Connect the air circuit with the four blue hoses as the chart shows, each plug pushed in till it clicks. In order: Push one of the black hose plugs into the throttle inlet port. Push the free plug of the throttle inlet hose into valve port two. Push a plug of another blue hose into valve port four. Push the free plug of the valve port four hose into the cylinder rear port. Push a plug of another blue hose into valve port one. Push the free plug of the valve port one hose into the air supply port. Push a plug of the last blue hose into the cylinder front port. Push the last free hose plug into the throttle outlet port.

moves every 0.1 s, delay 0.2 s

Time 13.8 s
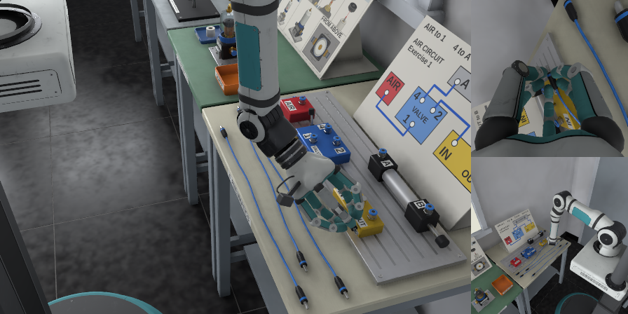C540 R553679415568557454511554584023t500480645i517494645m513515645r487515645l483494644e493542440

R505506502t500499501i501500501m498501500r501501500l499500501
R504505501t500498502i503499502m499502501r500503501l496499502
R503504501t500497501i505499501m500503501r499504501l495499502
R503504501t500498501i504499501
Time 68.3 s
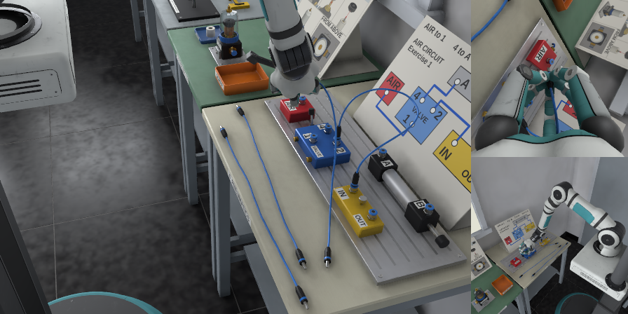C540 R536662504516574565595471510006t500489643i511496643m508508642r494509642l490497642e484524449

R509497490492487489500
R509498490492487490500
R508498490492487490500
R508498490492487490500
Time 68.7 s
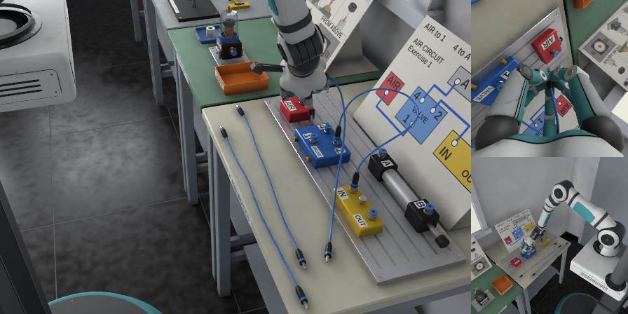C540 R540661500517579559585458532006t500489643i511496643m509508642r494509642l490497642e484522448

R508498490492487490500
R509498491492487490500
R509499491492487490500
R508500491492487490500
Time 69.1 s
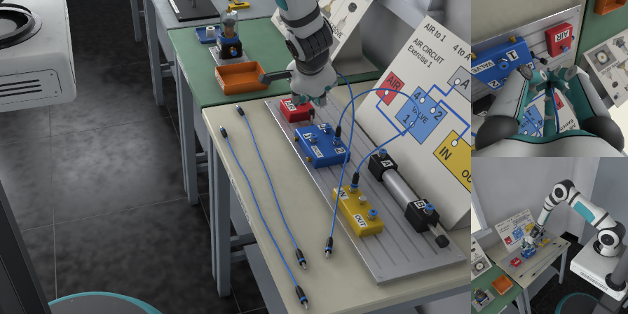C540 R544661496517583553569451553006t500489643i511496643m509508642r494509642l490497642e484521447

R508500491492487491500
R509501491492486491500
R509503492492486491500
R508505493492486491500
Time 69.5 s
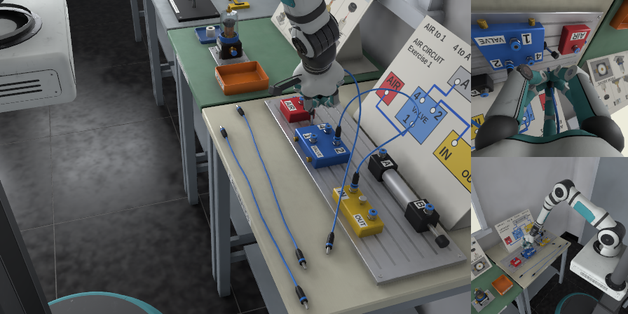C540 R548662492520586546549450572006t500489643i511496643m509508642r494509642l490497642e484521446

R507506496492486491500
R505508498492486492500
R504509500493487493500
R503509501494490494500
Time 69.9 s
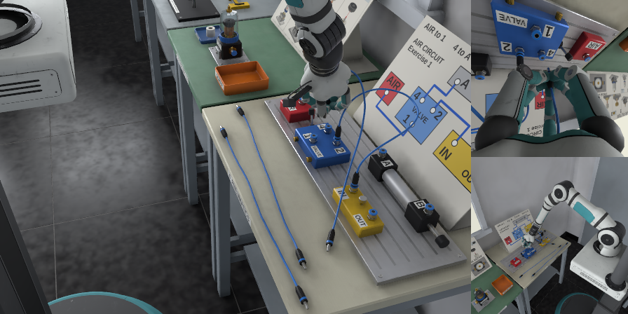C540 R553664489522589540525455586006t500489643i511496643m509508642r494509642l490497642e485523447

R501506501497494497500
R500501500499498499500
hold
hold
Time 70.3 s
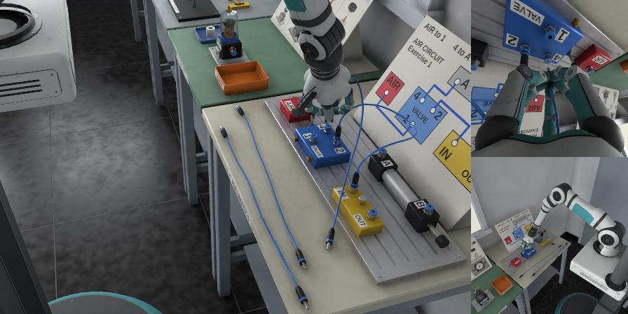C540 R554668490523590536508461592006t500489643i511496643m509508642r494509642l490497642e486527449

hold
hold
hold
hold
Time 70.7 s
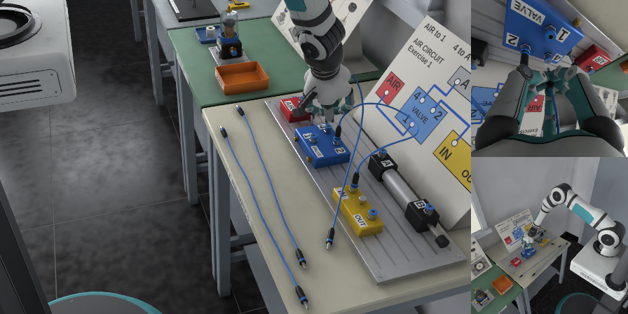C540 R554668490524590536508462592006t500489643i511496643m509508642r494509642l490497642e486527449

hold
hold
hold
hold
